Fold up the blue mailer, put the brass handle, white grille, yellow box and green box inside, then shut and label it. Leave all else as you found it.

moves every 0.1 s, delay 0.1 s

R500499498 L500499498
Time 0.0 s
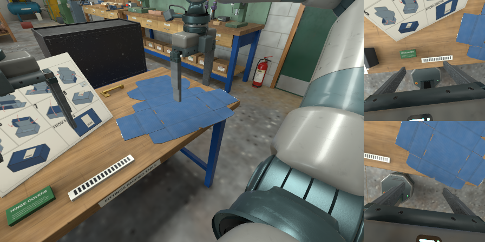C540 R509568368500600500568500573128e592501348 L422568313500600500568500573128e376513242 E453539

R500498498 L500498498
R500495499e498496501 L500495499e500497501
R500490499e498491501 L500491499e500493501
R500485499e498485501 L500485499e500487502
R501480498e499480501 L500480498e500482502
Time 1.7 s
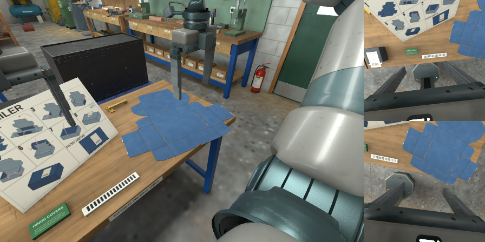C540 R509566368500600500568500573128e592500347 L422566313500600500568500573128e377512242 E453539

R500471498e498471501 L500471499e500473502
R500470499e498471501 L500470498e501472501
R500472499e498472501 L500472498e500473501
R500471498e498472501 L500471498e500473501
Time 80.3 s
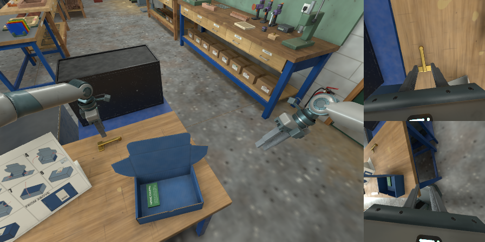C547 R584650353450587498586550504035e655576278 L399667387501600500546500411044e371570311 E500546

L499534503
L499548502
L499550502e522529509
L499543500
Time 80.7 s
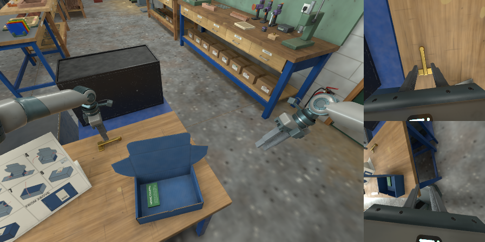C547 R585650353450587498586550504035e655576278 L398680388501600499546499411044e376578313 E500546

L500533500
L500524499
L500518498
L500512498
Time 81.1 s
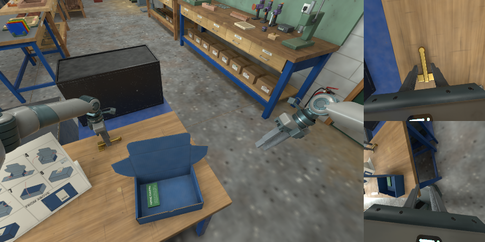C547 R584650353450587498586550504035e655576278 L398690389501600500546499411044e380583314 E500546

hold
hold
L499500499500500501484
hold
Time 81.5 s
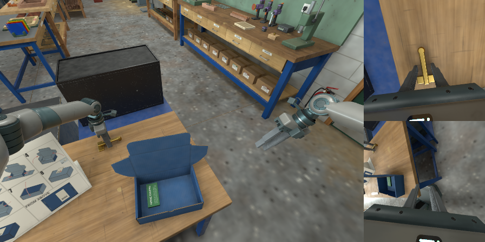C547 R585650353450587498586550504035e655576278 L398691389500600500546500411029e380584314 E500546

hold
hold
L500499499500500500482
hold
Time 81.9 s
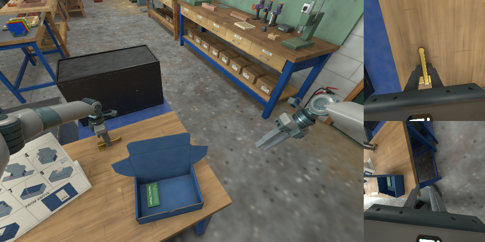C547 R584650353450587498586550504035e655576278 L398691389500600500546500411018e380584315 E500546

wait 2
L500499499500500499491
L500498499
L500494499
L500477499
L500457499
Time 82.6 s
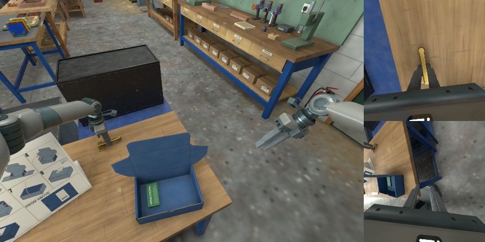C547 R584650353450587498586550504035e654576278 L398691389500600500546499411018e380584315 E500546

L499441499e483466498
L500437498500500500500
L500452498
hold
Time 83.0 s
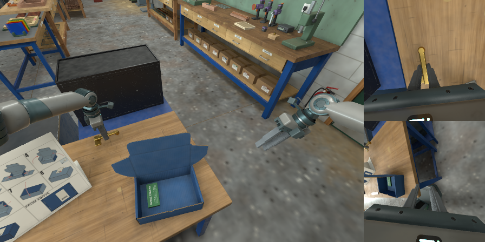C547 R585650353450587498586550504035e655575278 L399674389500600500546500411018e373573313 E500546

hold
L500496499
hold
hold
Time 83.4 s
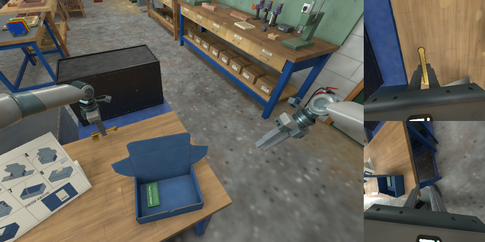C547 R585650353450587498586550504035e655575278 L399670389500600500546500411018e373572312 E500546

hold
hold
hold
L500498498
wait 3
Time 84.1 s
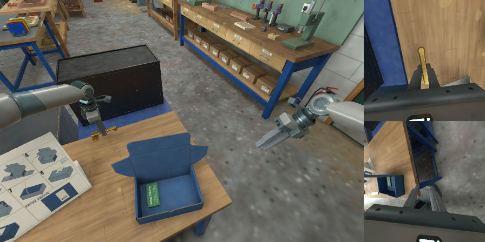C547 R585650353450587498586550504035e655575278 L399670388500600500546500411018e373572312 E500546

R486502486503489498504 L510479490
R472506473506479496508 L520460482501501501500
R461509462508471495500 L529445475501502501500
R457509458509468495505 L532441470e486469492
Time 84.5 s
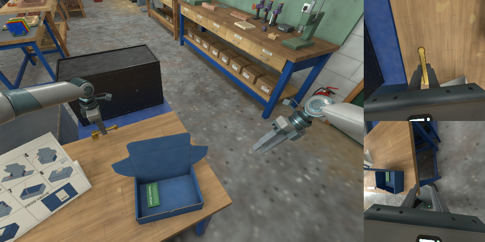C547 R578651347453588494586547521043e654576279 L404660384500600501545501411018e369566310 E500546

R456510458509466495500 L533441467500502500500e487469491
R456510459509466494504 L535441466500502500500e490470493
R457510459509466494500 L535443465500502500500e493472495
R456510458509466494504 L536444464500502500500
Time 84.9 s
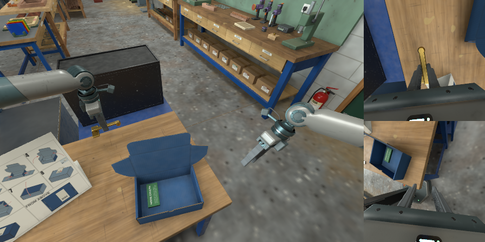C547 R564655334463592487574538556052e650580285 L415642375499600502543502410018e364557307 E500546

R457509459509466495500 L537445462500503500500
R459509461509467495500 L537446460
R470506472507476496500 L539448459500503500500
L539450457
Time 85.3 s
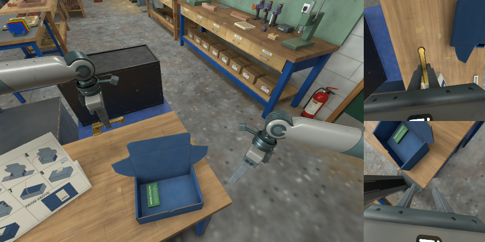C547 R551658322473595485551527582056e644584292 L426625363499600503541503409018e363549305 E500546

L541453456500503500500e507476505
R499500497 L543455455500503500500e511474508
L544458453500503500500e514474510
L545461451500503500500e518475513
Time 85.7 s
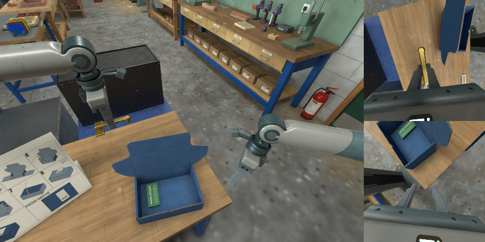C547 R550659321475596485548525584056e643585294 L440611349499600504538504408018e365541307 E500546

L546466449500503500500e523476516
L547471449500503500500e527477519
L549479448500503500500e533479523
L551487447500504500500e538481526
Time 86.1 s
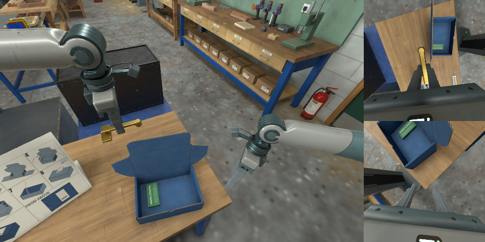C547 R549659321475596485548525584056e643585294 L453602336499600505536505407018e370535310 E500546

L553498448501504500500
L553510450501504501500
L551524456501504500500
L548537462500504500500
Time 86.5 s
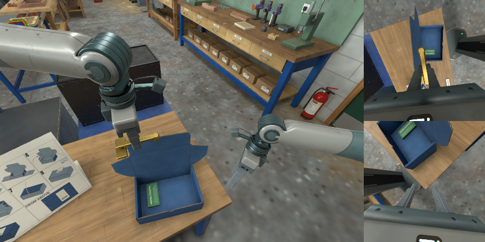C547 R549659321475596485548525584056e642585294 L471604319498600507531508405018e389530323 E500546

L543548470500504500500
L538556478500504500500
L533562486501504500500
L528566491
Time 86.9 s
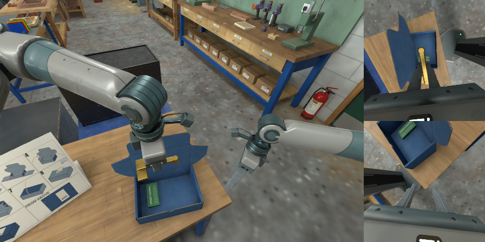C547 R549659321475596485548525584056e642585294 L484621311497600508527508404018e406540332 E500546

L524568497501503499500
L520569501e524554507
Re499498502 L517570505501502500500e520552504
L514570509502502500500e518552500
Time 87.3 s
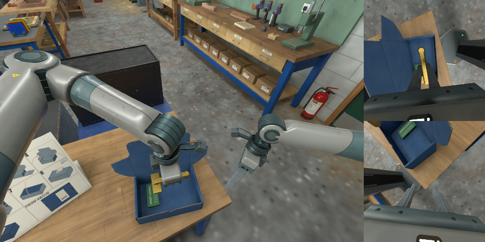C547 R549658321475596485548525584056e642585294 L491640311498600508525508403018e414554336 E500546

L510569514502502500500e511549497
L506569517e505548494
L501569518e501545492
L498569517e499543491
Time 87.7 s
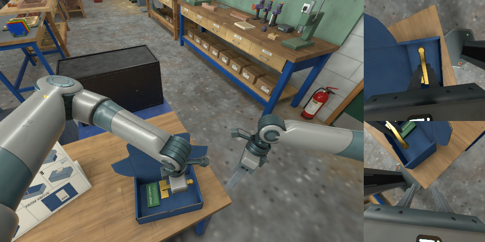C547 R549659321475596485548525584056e642584294 L495666316498600509523510403018e419574335 E500546

L496563513e499540490
L496555508e500534491
L497542504
L497531501501500500510
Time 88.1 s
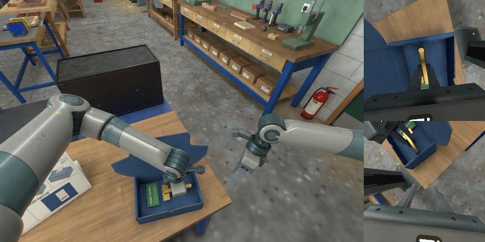C547 R549658321475596485548525584056e642584294 L494685320498600509523510403018e420585332 E500546

L498519500
hold
hold
hold
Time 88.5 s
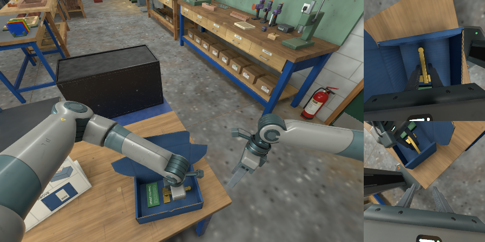C547 R549658321475596485548525584056e642584294 L494690320498599510523510403028e420588331 E500546

L499499499500500500490
L499499499
hold
L499499499500500500511
